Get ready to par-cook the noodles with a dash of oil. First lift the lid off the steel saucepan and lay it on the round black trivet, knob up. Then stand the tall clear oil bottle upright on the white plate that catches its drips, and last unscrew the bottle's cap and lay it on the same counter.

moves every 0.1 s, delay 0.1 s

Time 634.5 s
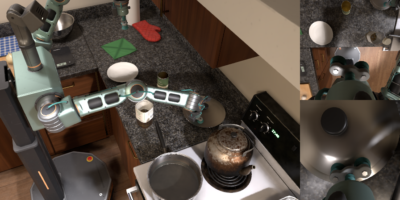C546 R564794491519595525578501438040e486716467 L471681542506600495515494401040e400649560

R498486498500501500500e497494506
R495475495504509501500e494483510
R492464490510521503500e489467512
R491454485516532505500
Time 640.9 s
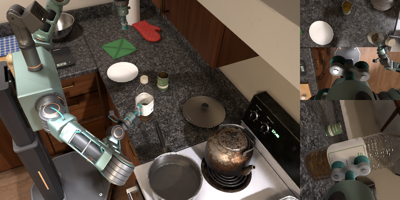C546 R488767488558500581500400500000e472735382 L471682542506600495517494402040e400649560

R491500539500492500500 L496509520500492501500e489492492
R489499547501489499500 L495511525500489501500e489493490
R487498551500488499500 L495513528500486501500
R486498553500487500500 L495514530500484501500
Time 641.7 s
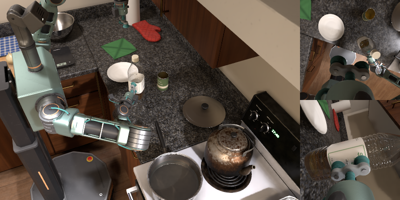C546 R478767527527499596500400499000e489731416 L468692563504600496554495416040e394646553

R485497553499485499500 L494516532501482502500
R484498555499485500500 L493518533501482501500
R483498556499485500500e500493537 L492519534500483501500
R482500557499485499500 L492520534500484501500
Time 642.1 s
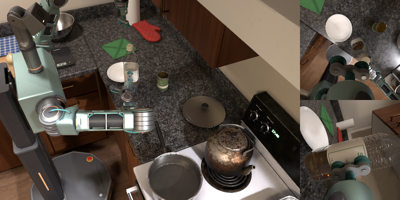C546 R472765551502499600500400499000e491725443 L466700576501600498577498436040e395646552

R481502557499486499500 L492521534501484500500
R481504557499487499500 L492523532501485500500
R481507555499488500500 L493523528501487501500
R484512547500490500500 L494521522500489501500
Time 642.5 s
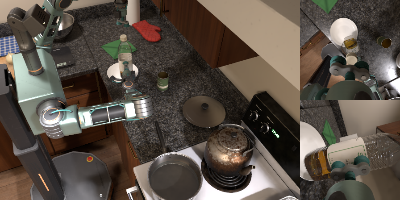C546 R465766571485499599500400499000e489725460 L464707586501600499588499453040e398648552

R488516537500493500500 L496518515500492500500
R493518522500495500500 L498514508501495500500
R498517508500497499500 L499510502501497500500
R502514499 L501505498501498500500
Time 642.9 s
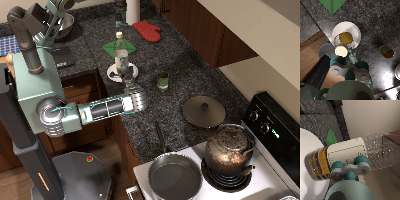C546 R459773585475500597500400500000e484732474 L462714592500600500593500463040e402650552

R503510496
R503504494501500501500
hold
R502499494
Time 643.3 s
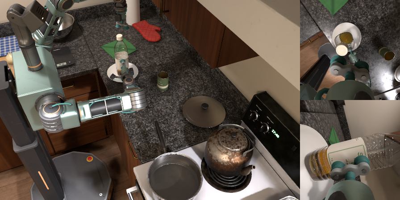C546 R459776585474500597500400500000e484735471 L462715593500600500593500464040e402650549

hold
hold
hold
R497500505 L496501506
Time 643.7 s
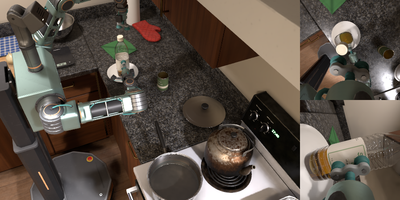C546 R461776583474499597500400499000e484735471 L464714590500600501593501464040e402650549

R495501507 L495502509
L495503509
hold
hold
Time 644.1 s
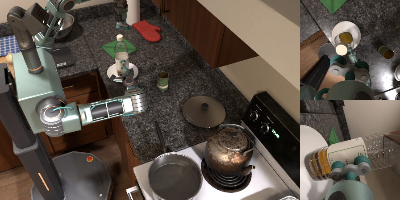C546 R460776583474499597500400499000e483735473 L463714591500600501593500464040e402650550

hold
L498511503500500500460
L499521502
L500528501e508507486
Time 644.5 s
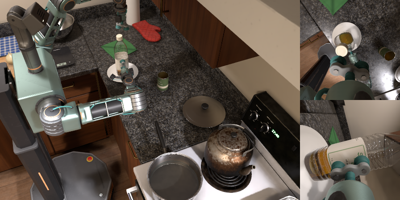C546 R459776585474500597500400500000e483735474 L462718593500600500593500464040e403651550

L500530499e505505489
L500524498e503503491
L500516497e503501493
L500511497e501501495
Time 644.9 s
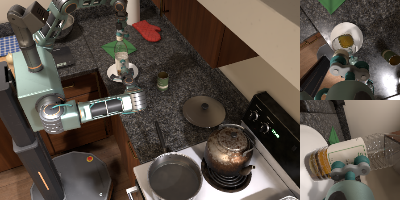C546 R460776585474500597500400500000e484735472 L462730594500600500593500464000e406653547

L500509498e501501497
L500509499
L500511501
L498514505
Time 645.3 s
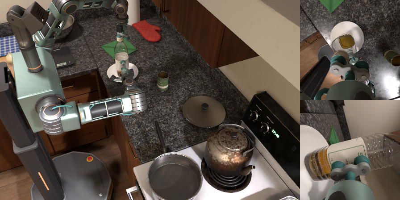C546 R460776582474499597500400499000e484736472 L463731591498600502593503464000e407653548

L496517509498499497500e499500497
L495517514498492497500e495497499
L494517518498484496500
L494516521498477495500
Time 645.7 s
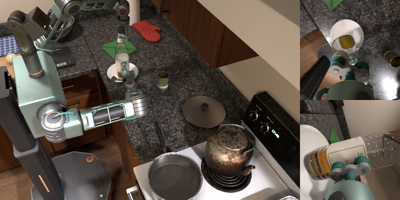C546 R461776581474499596502400499000e482737477 L464731589496600502596504474000e406653555

L495516523499470495500
L495515523499465495500
L496514521499462496500
L497513518500461496500
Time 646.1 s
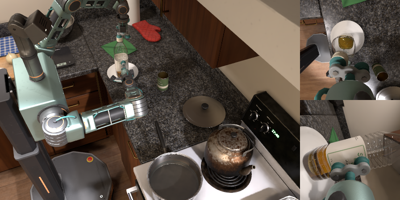C546 R460776582474500597501400500000e480738480 L462732594497600500599503513000e404652561

L499513514501461496500
L500512510502461497500
L499511509502461498500
L498511508502462498500
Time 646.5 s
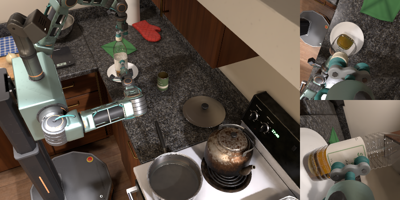C546 R459776583474500597501400500000e479737481 L460733598498600498576503565000e400651568

L497510507503462498500
L497510506503462498500
L496510505503462498500e498491460
L496509504503462499500
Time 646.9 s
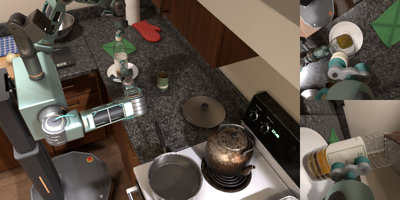C546 R459776583474500597500400500000e479737481 L457733600499600498530502595000e396650571

L496509503503462499500
L496508502503461499500
L496508501502461500500
L496508500502462500500
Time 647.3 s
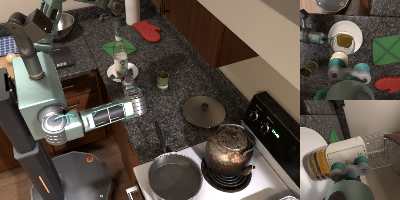C546 R459776584474500597500400500000e480737480 L454733600500600498474502596000e391648573

L497507499503462500500
L497507497503462501500
L498506496502462501500
L499506496502462501500
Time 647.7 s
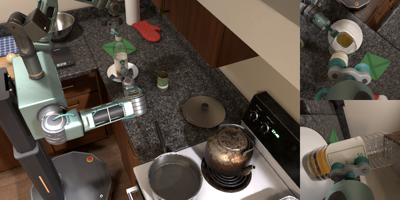C546 R459776584474499597500400499000e480737480 L451733598501600498427502568000e386646575

L500505495502462502500
L500505494501462502500
L500505494501464502500
L501505495501471502500
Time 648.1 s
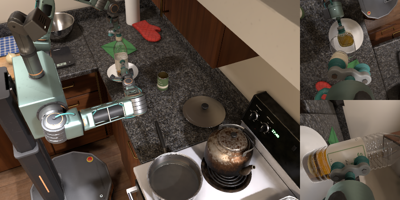C546 R459776584474499597499400499000e480737480 L450733596502600499402502518000e382645577

R502502501498500501530 L502505496501478502500
L503505498500488502500
L503505499
hold
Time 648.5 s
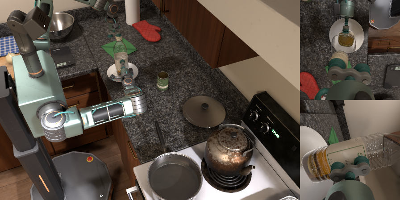C546 R459775584474499597499400499040e481737479 L450733595502600499400502491000e380644577

R504504498
hold
L513504479503500505500
R511502481502500502500
